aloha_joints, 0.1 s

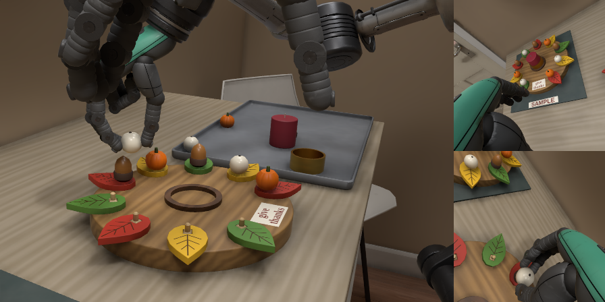R joints 67 24 -57 95 40 -89 46, 563 -37 96, -12 -2 -99, 98 15 -12, 20, tips 15 29 125, 24 64 125, 6 63 125, -10 43 56, -22 42 51. L joints 58 78 -29 132 71 -87 47, 440 269 232, 0 0 -100, -100 0 0, 96, tips 15 12 123, 21 -106 124, 4 -106 125, -13 -107 122, -28 -104 102. Torso joints 235. Base. Camera 416 530 282, 4 -95 -32, -100 -7 6
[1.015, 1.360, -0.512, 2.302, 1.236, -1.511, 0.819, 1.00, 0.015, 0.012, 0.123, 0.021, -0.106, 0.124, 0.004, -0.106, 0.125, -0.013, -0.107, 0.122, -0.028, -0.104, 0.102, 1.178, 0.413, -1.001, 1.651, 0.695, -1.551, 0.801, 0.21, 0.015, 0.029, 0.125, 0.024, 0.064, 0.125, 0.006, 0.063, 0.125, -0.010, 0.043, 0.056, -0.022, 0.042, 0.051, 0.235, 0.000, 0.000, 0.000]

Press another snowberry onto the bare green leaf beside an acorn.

[1.016, 1.359, -0.512, 2.302, 1.236, -1.512, 0.820, 1.00, 0.015, 0.012, 0.123, 0.021, -0.106, 0.124, 0.004, -0.106, 0.125, -0.013, -0.107, 0.122, -0.028, -0.104, 0.102, 1.189, 0.288, -1.044, 1.535, 0.629, -1.534, 0.853, 0.05, 0.016, 0.041, 0.122, 0.023, 0.059, 0.124, 0.006, 0.057, 0.123, -0.010, 0.043, 0.056, -0.022, 0.042, 0.051, 0.235, 0.000, 0.000, 0.000]
